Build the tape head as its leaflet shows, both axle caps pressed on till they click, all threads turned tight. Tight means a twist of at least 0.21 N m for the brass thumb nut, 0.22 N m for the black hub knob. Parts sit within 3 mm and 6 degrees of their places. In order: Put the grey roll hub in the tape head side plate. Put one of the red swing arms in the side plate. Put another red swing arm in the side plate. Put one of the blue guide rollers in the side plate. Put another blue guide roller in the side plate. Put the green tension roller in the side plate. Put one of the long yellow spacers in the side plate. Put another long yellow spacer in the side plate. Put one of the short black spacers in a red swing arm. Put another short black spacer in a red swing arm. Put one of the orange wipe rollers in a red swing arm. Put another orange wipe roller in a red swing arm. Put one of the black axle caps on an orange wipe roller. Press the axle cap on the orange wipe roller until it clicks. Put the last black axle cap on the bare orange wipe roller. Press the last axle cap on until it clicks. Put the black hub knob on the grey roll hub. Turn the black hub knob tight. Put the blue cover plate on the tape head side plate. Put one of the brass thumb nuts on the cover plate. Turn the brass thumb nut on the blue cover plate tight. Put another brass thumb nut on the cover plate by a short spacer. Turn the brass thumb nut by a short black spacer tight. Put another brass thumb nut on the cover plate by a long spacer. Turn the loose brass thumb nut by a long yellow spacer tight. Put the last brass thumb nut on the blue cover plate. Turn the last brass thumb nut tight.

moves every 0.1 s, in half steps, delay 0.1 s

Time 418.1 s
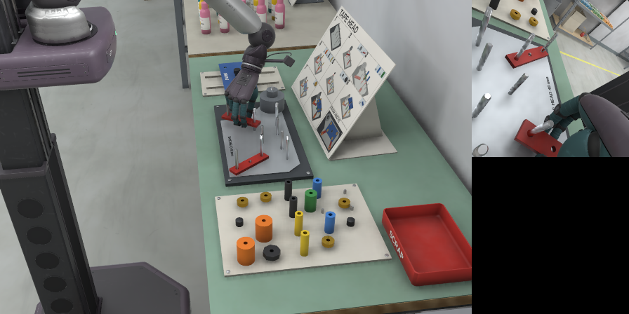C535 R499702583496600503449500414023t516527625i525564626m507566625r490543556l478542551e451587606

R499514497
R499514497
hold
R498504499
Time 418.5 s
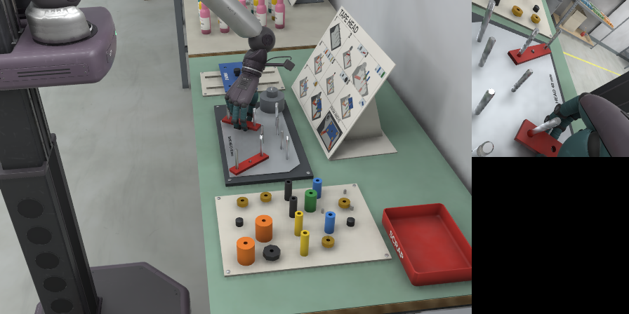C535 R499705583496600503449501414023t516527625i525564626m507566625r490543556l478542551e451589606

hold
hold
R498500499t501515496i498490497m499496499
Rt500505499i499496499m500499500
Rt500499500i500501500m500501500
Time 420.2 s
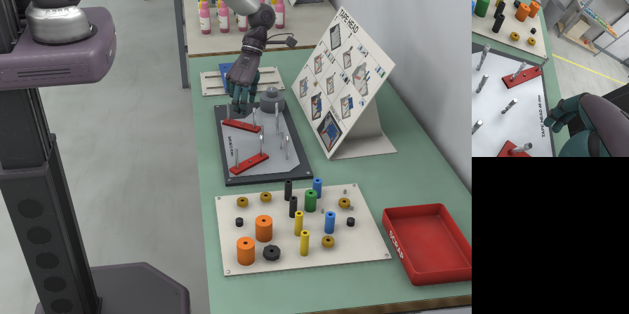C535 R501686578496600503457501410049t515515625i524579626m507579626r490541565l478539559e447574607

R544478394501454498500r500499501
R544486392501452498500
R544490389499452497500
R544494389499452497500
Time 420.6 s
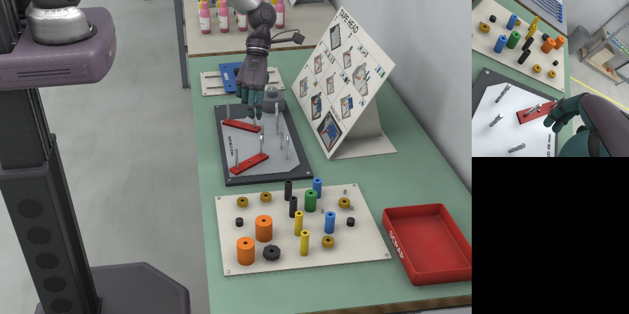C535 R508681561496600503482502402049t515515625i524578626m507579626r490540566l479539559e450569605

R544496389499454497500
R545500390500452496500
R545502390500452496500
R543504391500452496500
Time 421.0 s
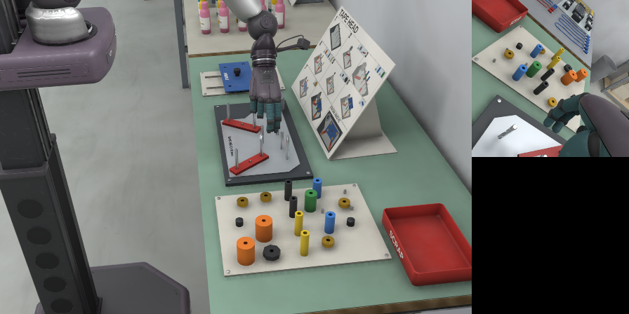C535 R516681543497600502509502400049t515515625i524578626m507579626r490540566l479539559e456566599

R543506391499454497500
R543508391499454497500
R545510390499452497500
R544512389501452498500
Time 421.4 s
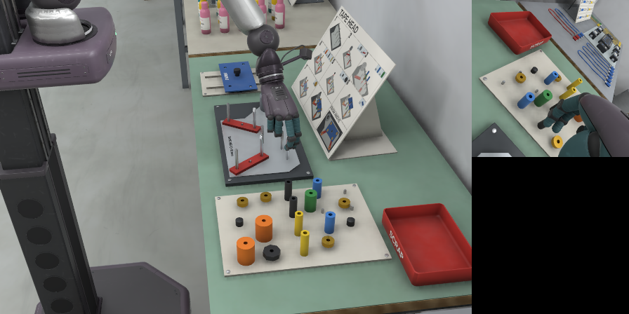C535 R523682525498600501536502407049t515515625i524578626m507579626r490540566l479539559e466564587

R544512389501452498500
R543514391502454496500
R544514392500454496500
R544518392500454496500
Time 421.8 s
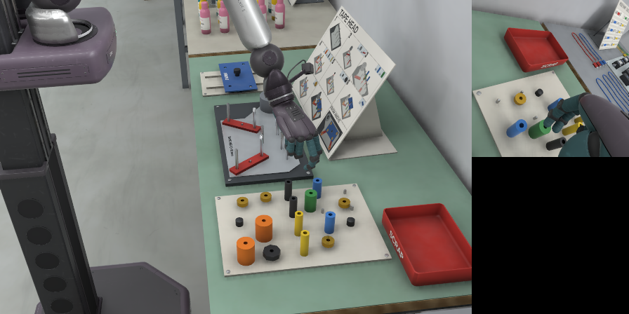C535 R531684507498600501561502421049t515515625i524578626m507579626r490540566l479539559e478562567

R544520394499452497500
R542522397501452498500
R539524403501454498500
R533524418502460496500
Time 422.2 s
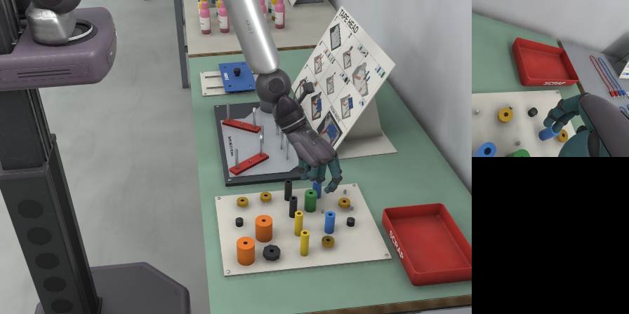C535 R539688489498600500580501441049t515515625i524578626m507579626r490540566l479539559e484561538

R523524435500468496500e490524372
R515522460e493526424
R506520480e500526466
R501512494500498500500e500514487
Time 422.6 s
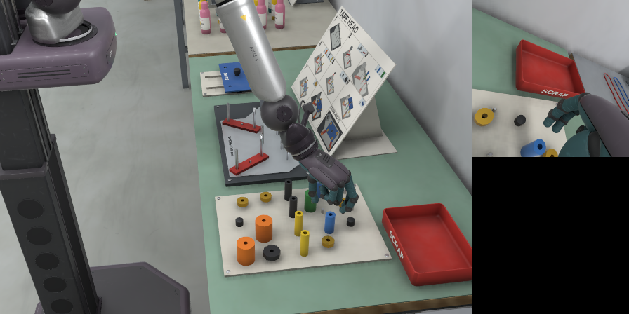C535 R544692477500600500591500458049t515515625i524578626m507579626r490540566l479539559e483564515

R498506499e502510496
Re501504498
hold
hold
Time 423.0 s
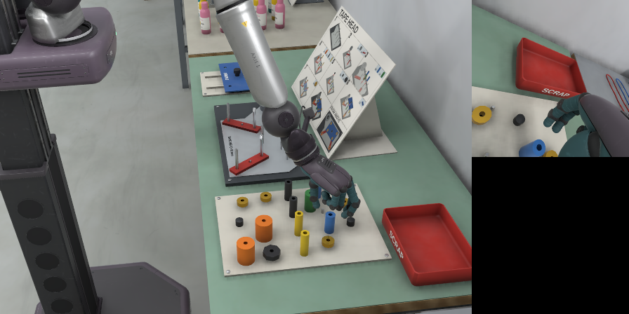C535 R544694476500600500591500459049t515515625i524578626m507579626r490540566l479539559e483566513

hold
hold
R498498504
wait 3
R496516503t500506500i500494500m500493500
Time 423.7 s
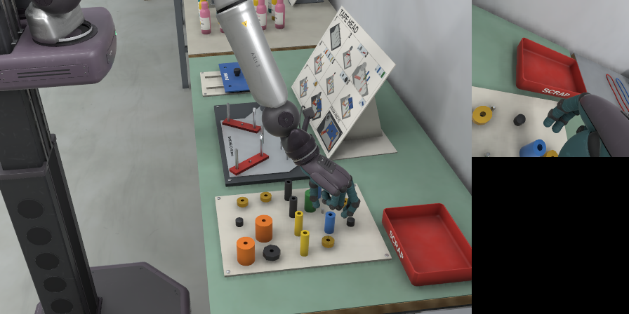C535 R544694476500600500591500459049t515515625i524578626m507579626r490540566l479539559e483566513

R496534503t500512500i500488500m500487500
R496544503t500512500i500488500m500487500
R497538501t500512500i500488500m500488500
R497524501t500504500i500494500m500494500
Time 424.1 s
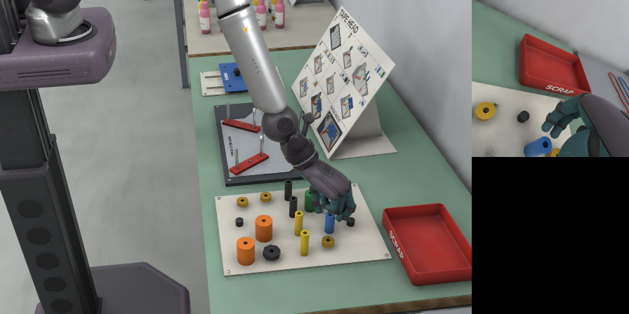C535 R544698477500600500591500459028t515525625i524568626m507568626r490540566l479539559e484570514

R497514501t500504500i500495500m500496500
Rt500501499i500498499m500498499
Rt501506498i499497499m500497498r500500499l500500499
Rt501507498i499496499m499496498r500500497l500500497
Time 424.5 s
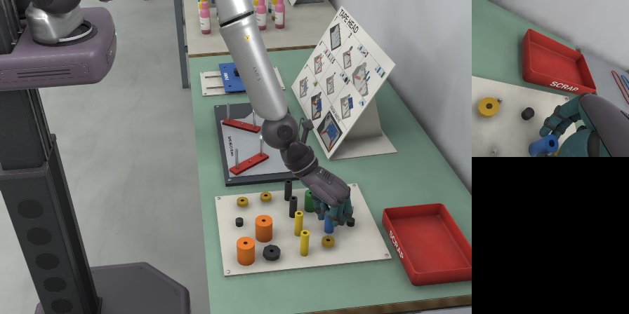C535 R544701477500600500591500459017t515530625i524561626m507562626r490540566l479539559e485573514

R498498499
R498486499t500507498i499496499m500496499r500500497
R497470501i499495499m500496499r500500497l501501498
R495444504500494500500t500507498l501501498
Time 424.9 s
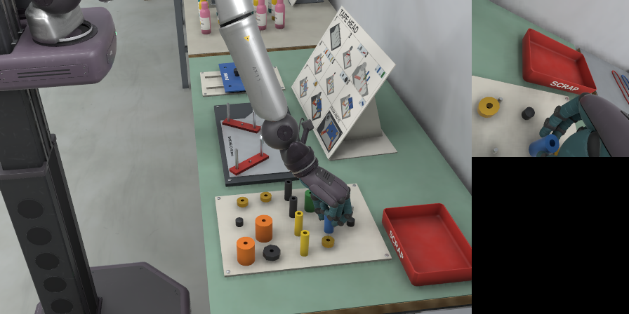C535 R544701477500600500591500459015t515531624i524561626m506561625r490540563l479539557e485573514

R494426515500490500500r500500497l501501498
R487416545500482500500r500500497l500500498
R479420582500478500500e482416542
R472434615502474501500i500496499r500501498l500500498e486424572
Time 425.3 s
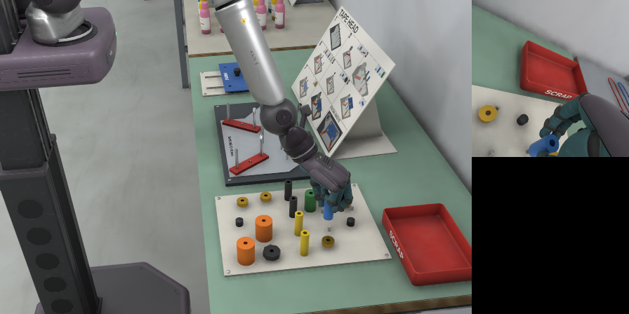C535 R543691479500600500593500463014t515531624i523560626m506560625r490540560l479540554e482562514

R468448631502474501500e489438587
R465462636502474501500t500509498i499495498m500495498l500501498e487450591
R464472638500474500500r500501499e486460593
R464478638500474500500l500501499e485468592
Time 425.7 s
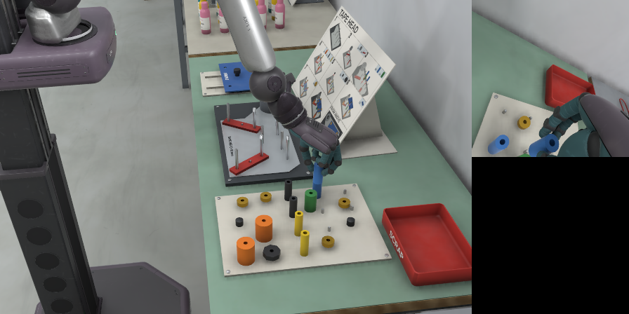C535 R539681499500600500597500478014t515531624i524560626m506560625r490541558l479541552e480551527

R463482639500474500500
R463488639500474500500i499496499r499501499
R463492639500474500500t500508498m500496499
R463496639500472500500r500501499
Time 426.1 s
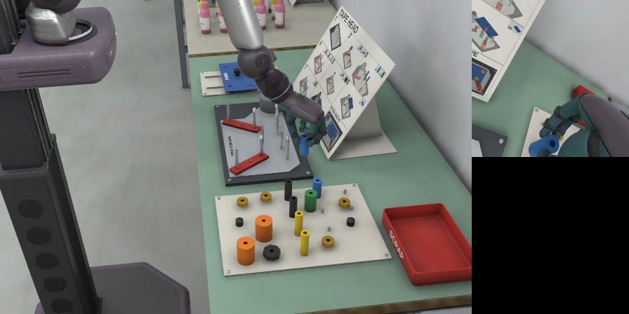C535 R533678523500600500600500493014t515531624i524560625m506560625r490542557l478541551e477546544

R463496639502472501500t500507498r500501499
R463500639502474501500i500496498
R464504638502474501500t500506498e470502586
R466510631500474500500i500497499m500497499r500500501l500500501e471508584
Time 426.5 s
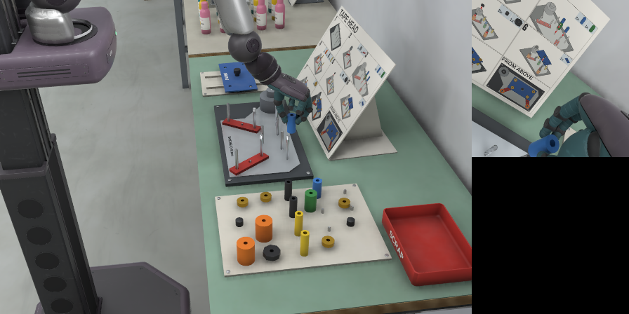C535 R527677547500600500600500508014t515531624i524560625m506560626r490543556l478542551e473544558

R468514619500474500500t500507498m500496498e474514574
R473518597500478500500t500510498i499496499m500495498e481516556
R481520574503482499500r500500499l501500500
R488520543
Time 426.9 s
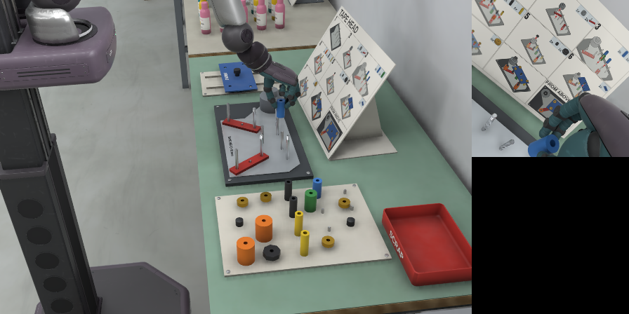C535 R522680568500600500597500523014t515531624i524560625m506560625r490543557l478542552e468546571

R493516521l500500499
R497508505500498500500t500507498m500496498
Rt500506498i499497499
Rm500497498l501500501
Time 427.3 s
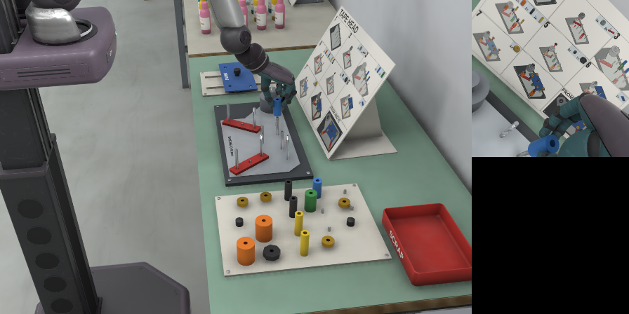C535 R521683574500600501596500527014t515531624i524560625m506560626r490543556l478542551e468548574

R497500496t500505499m500497499r500500501
Rt500507498m500496499
Rt501509498i499496499
Rm500495498r500500499
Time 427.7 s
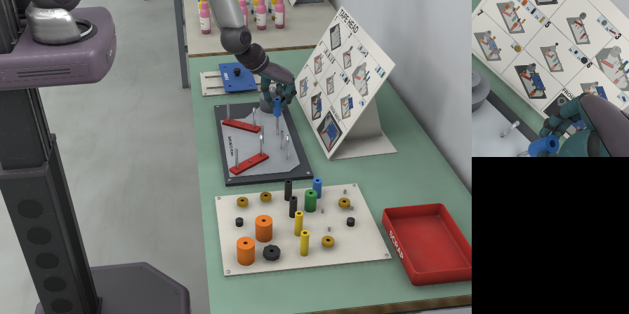C535 R521683574500600500596500528014t514531624i524560625m506560625r490543557l478542552e468549574

Rl500500499
R498498495t500507498
Rm500496498
Rt500506498i499497499
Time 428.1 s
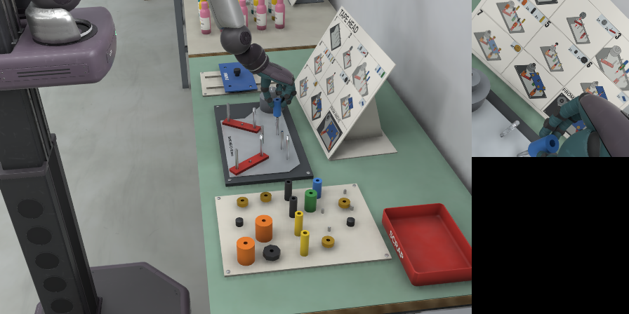C535 R521683573500600500596500528014t515531624i524560625m506560625r490542556l478542551e468549574

Rm500497499l500500501
Rr500500501
Rt500509498i499496499m500496498
Rt500510498m500495498r499501500
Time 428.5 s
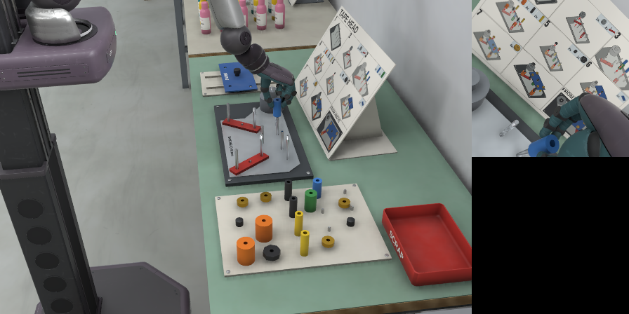C535 R521683573500600500596500528014t515531624i524560625m506560625r490542556l478542551e469549574

R498500499l500500499
R501502498i499495498
R501506498t500508498i499496498r500500499
R501506498t500507498m500496498
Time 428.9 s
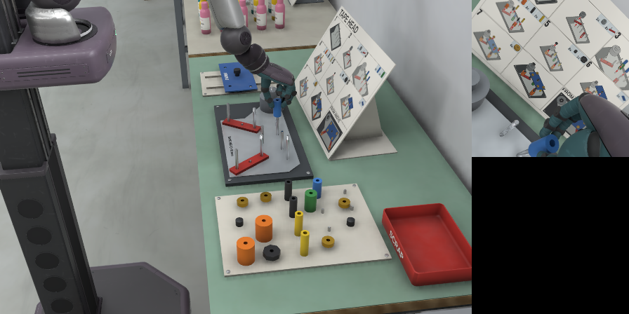C535 R521683573500600500596500528014t515531624i523560625m507560625r489543556l478542551e469549574

R498508499t500506498i500497499
R498506499r500500501l501500501
R498510499t501508498
R499512497498500499500t501510498i499496499m499495498
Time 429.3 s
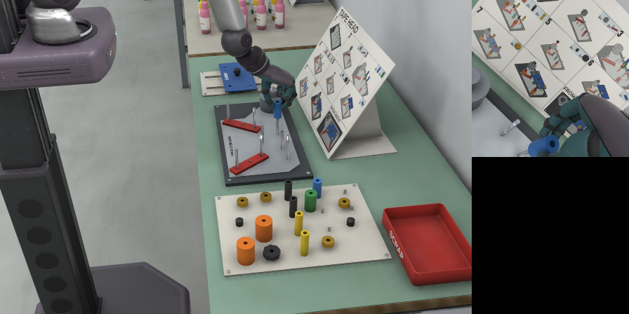C535 R521685573500600500596500528014t515531624i524560625m507560625r490543556l478542551e469550574

R498516499t501510497r500500499
R498518499496500498500i499495499l500500499
R497520501
R498524499t500508498
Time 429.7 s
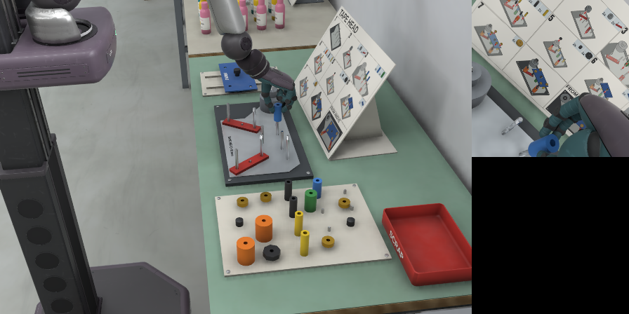C535 R521687573500600499596500528013t515532624i524560625m506560625r490543556l478542551e470553576

R496530498
R499536497
R499538497
R498536499
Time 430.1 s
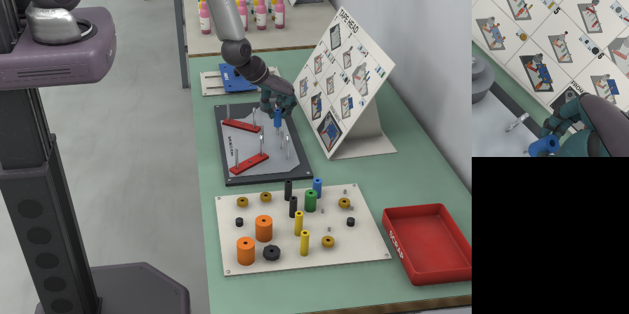C535 R521692573500600498596500528014t515531624i524559625m506560625r490543556l478542551e471558578

R496530498t500508498i499497498m500496498
R498524499
R497518496i499497499
Rt500509498i499496499
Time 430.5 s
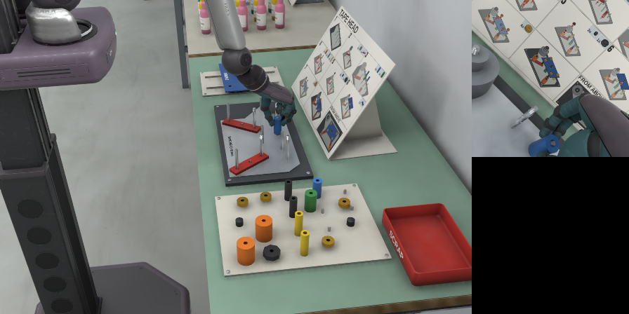C535 R521698573500600498596500528014t515531624i524560625m506560625r490543556l478542551e472563579

R499502497t500510498i499495499m500495499
Rm500495498
hold
Rt500508498
Rt500506498i499497499m500497499
R498498499t500502500i500499500m500499500
R498496499t500499500i500501500m500501500
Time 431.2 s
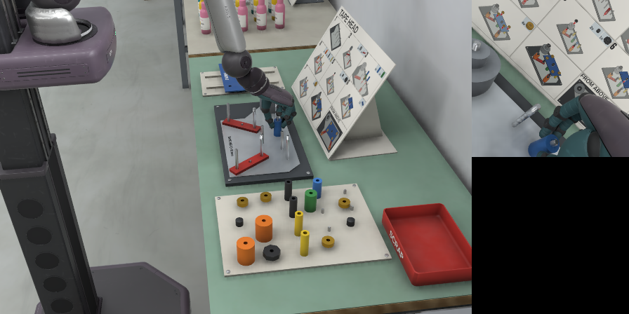C535 R521699573501600498596500528014t515531624i524560625m506560625r490543556l478542551e472564579

Rt500497500i500503500m500503500
R498494499t500495500i500505500m500505500
R499476497t500484500i500515500m500516500r500498504l501499504
R499456493t500487500i500516500m500516500r500499504l500499503
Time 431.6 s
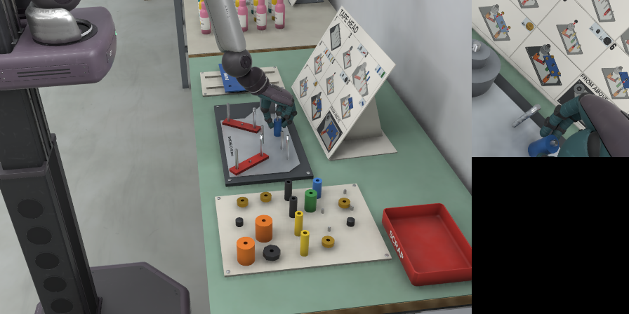C535 R521699573501600498596500528020t514528624i524563625m506563625r490543556l478542551e472564579

R506438472500506500500m500511500r500498507l501498506
R513434441500510500500l500499503e499440459
R527440408500518500500t501499500i500501500r500500503e510448439
R533452384502524501500r500500502l500500502e520460425
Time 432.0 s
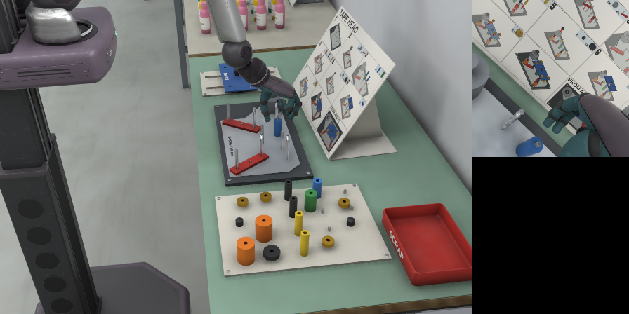C535 R522690570501600498597500525048t514515624i524578625m506578626r490540563l478539556e471556576

R537464368502528501500r500500502
R537472363503528499500
R538480362501528498500r500500502l501500502
R538488362500528500500
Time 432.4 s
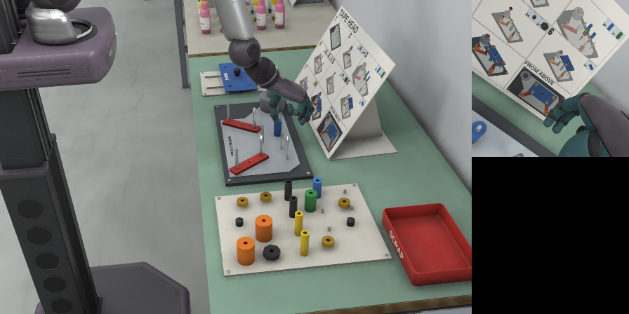C535 R528684550500600499599500511049t515515625i524578625m506578626r490540565l478539558e475550562

R539496360500528500500
R540504363500528500500
R537518368502528501500
R533530379502528501500
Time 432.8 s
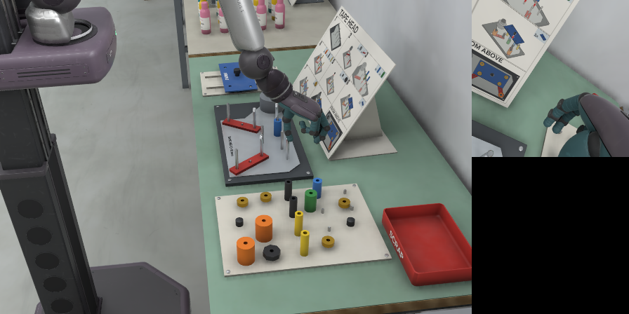C535 R535683526500600499600500495049t515515625i524578625m506578626r490541566l479539560e479550546

R524542404500524500500
R517548434501520498500e522556480
R509544466
R503532486
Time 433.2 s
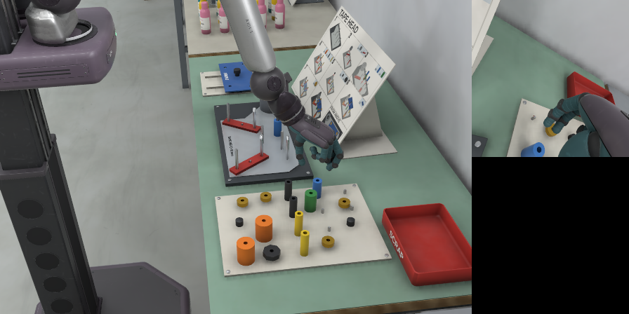C535 R540689509499600500598501480048t515515625i524578625m506578626r490541566l479539560e483558535

R500518496498502499500
hold
hold
hold
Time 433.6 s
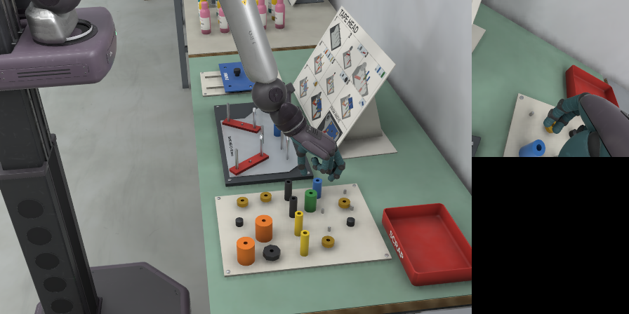C535 R541693507500600500597500478048t515515625i524578625m506578626r490541566l479539560e485562536

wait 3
R497498501
hold
hold
R497516501t500512500i500488500m500488500
R496534500
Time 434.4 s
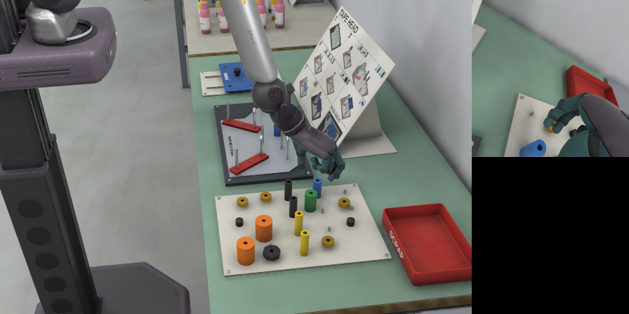C535 R541693507500600500597500477048t515515625i524578625m506578626r490541566l479539560e485563536

R496544500t500512500i500487500m500487500
R496540498t500510500i500494500
R498526499t500504500i500494500m500494500
R498516499t500504500
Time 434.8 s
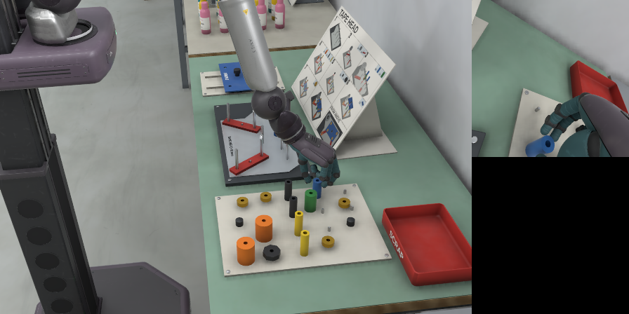C535 R540699507500600500597500477021t515529625i524564626m506564626r490541566l479539560e486568537

Rt500502499m500497499
Rt500507498i499497499m500497498r500500498l500500498
Rt501509497i499496498m500496498r500500497
R497498501t500508498l501500497
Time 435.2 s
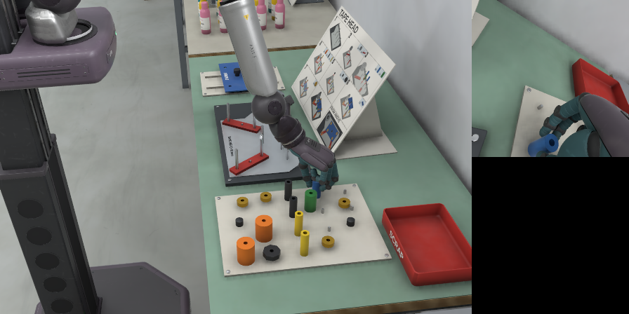C535 R540701507500600500597500477015t515531624i524561626m506561625r490541566l479539559e487570537

R498488499t501509498i499495499m500495499r500500497
R497474501t500507498i499496499m500496499r500500497l501501498
R495454509500492500500l500500498
R490438522500482500500r500500497l500500498
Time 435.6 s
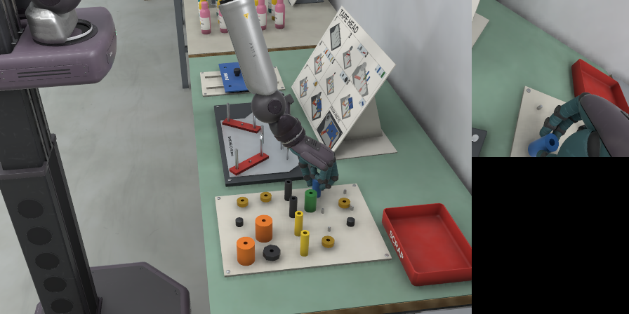C535 R540700507500600500597500477014t515532624i524561625m506561625r490540562l479540556e487569537

R480428546500468500500t501506498l500500498
R472426569502458501500i500497499r500501497l500501498
R464430587502452501500e470424504
R462436600502450501500t500509498i499496499l500501499e469430511
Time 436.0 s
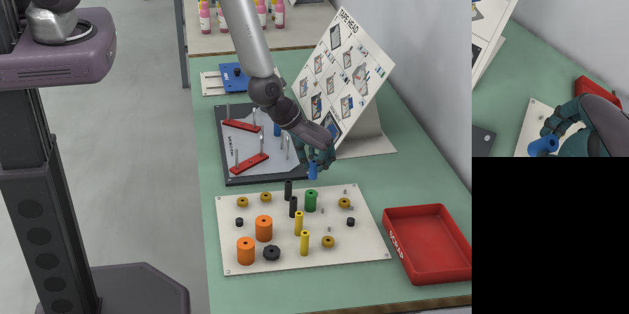C535 R538689514500600499600500492014t515532624i524561625m506561625r490541559l479540553e483557535

R459444605500450500500t500510498i499495499m500495498r500501498l500501499e470440518
R457452609500450500500t501511497l500501499e471446516
R456462611502450501500l500501499e474456518
R455470612502450501500t501509497r499501499e480466521
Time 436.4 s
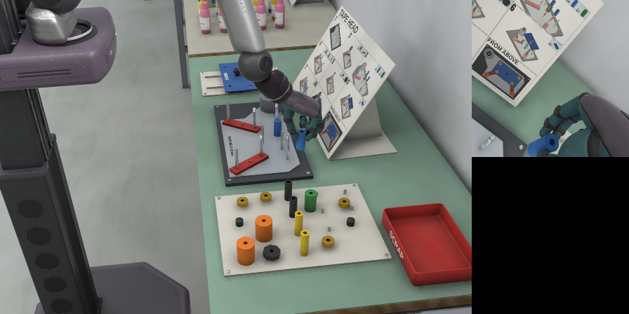C535 R532680531500600499598500521013t515532624i524561625m506561625r490542557l478541552e478546539

R458488607502450501500t500507498m500496498l500500499
R460506595500452500500t500505499i499497499m500497499
R471526571502458501500t500505499r500500501l501499501
R480538546502466501500t500505499
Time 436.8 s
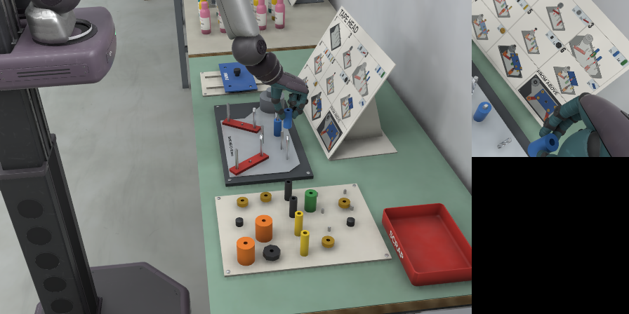C535 R525677549500600499588500548014t515532624i524561626m506561625r490543556l478542551e475542543

R490534522i500498499m500498499r500499502l501499502
R494524506500490500500
hold
hold
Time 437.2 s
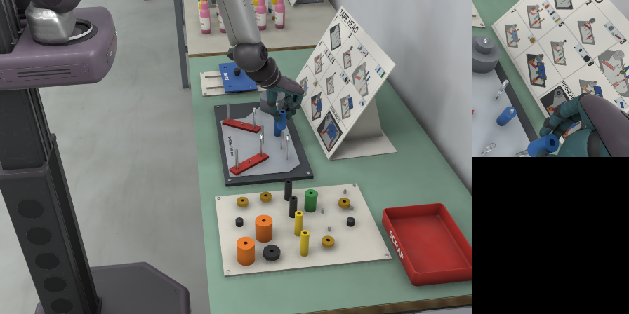C535 R523682555500600500579500561014t515531624i524561625m506561625r490542558l479541553e478547543

hold
R502502496m500497499
R502506496
R502508496t501506499
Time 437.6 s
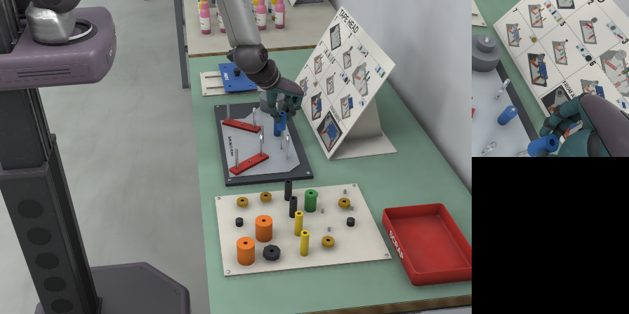C535 R523683555500600500579500561014t515532624i524561625m506561625r490542558l479541553e478547543

R501508498
R498508499
R498508499
R496510498501500498500t500505499
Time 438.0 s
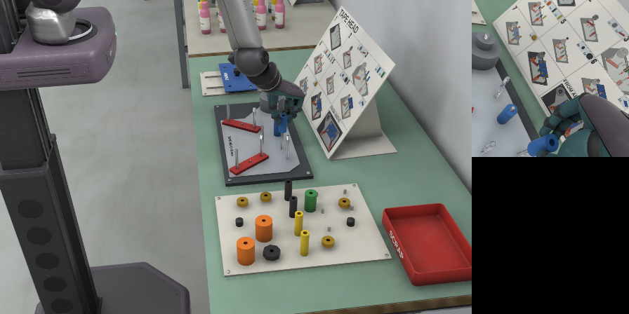C535 R523685555500600500579500561014t515532625i524561625m506561625r490542558l479541553e479549543

R496514498499500497500t500504499
R496518500497500496500r500500501l500500501
R497520501497500496500m500498499
R497524501497500496500r500500501
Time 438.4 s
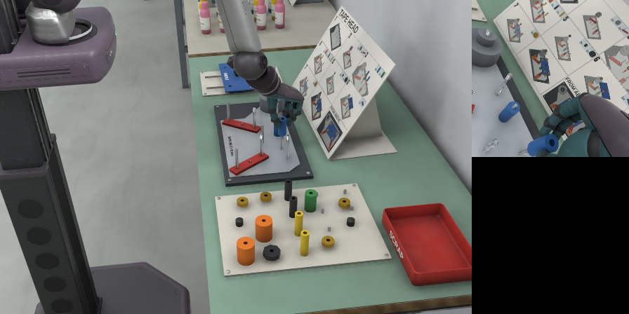C535 R523687555501600499579500561015t515531625i524561625m506561625r490542559l478541554e480551544

R497528501r500500501l501500501
R498532499
R498536499
R498536499
